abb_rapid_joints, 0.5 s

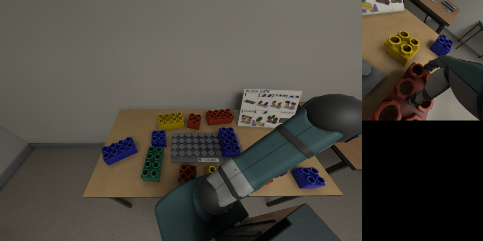R joints 92 32 137 -16 23, 70 -395 92, 24 14 -96, -35 -91 -22, 83, tips 15 -1 125, 21 96 126, 4 97 125. Torso joints 627. Base. Camera 11 140 856, 60 -27 -75, -41 -91 0
MoveAbsJ [92.5,32.4,137.2,-15.6,23.0], vmax, fine, tool0;
g_MoveTo 82.8;
Set_thumb [14.8,-1.0,124.9];
Set_index [21.1,96.2,125.6];
Set_middle [3.9,97.3,125.2];
Set_torso [626.6];
Set_base [0.0,0.0,0.0];

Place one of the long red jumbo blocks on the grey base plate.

MoveAbsJ [87.0,14.4,140.8,-1.3,21.9], vmax, fine, tool0;
g_MoveTo 67.8;
Set_thumb [14.8,15.6,125.9];
Set_index [20.9,83.6,126.6];
Set_middle [3.9,89.5,125.2];
Set_base [-0.1,0.0,0.0];
